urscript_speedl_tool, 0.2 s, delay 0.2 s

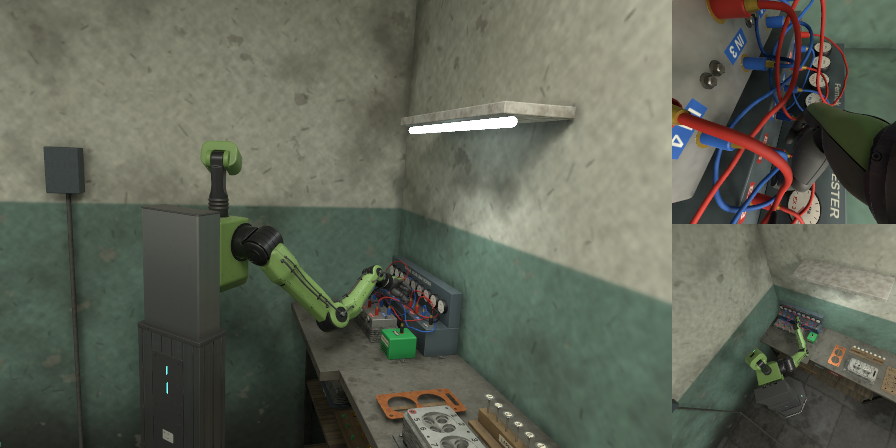R 334 582 1700, 81 57 -16, 20 -1 98, 14, tips 17 27 107, 17 68 108, 7 44 74, -10 40 66. Base. Camera 1513, 1 16 99, 100 -5 0

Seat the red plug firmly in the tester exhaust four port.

speedl(in_tool([0.001, 0.003, 0.000, 0.00, 0.00, 0.00]), a=5)
rq_move(235)
set_thumb([0.000, 0.000, 0.000])
set_index([0.001, -0.006, 0.001])
set_middle([0.000, 0.000, 0.000])
set_ring([0.000, 0.000, 0.000])
set_base([0.000, 0.000, 0.00])
